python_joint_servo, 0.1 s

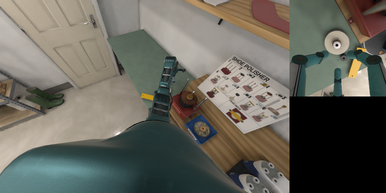R joints 0 46 64 -14 -73 -160, 671 -27 167, -1 0 -100, -93 36 1, 50, tips 0 -33 152, 29 17 152, -29 17 152. Torso joints 701. Camera 95 19 800, 49 14 -86, 27 -96 0
arm.servo_j([0.001, 0.797, 1.125, -0.246, -1.273, -2.785])
arm.gripper.move(0.050)
arm.move_thumb(0.000, -0.033, 0.152)
arm.move_index(0.029, 0.017, 0.152)
arm.move_middle(-0.029, 0.017, 0.152)
torso.move(0.701)

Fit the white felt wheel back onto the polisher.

arm.servo_j([0.007, 0.766, 0.975, -0.208, -1.071, -2.821])
arm.move_index(0.028, 0.016, 0.152)
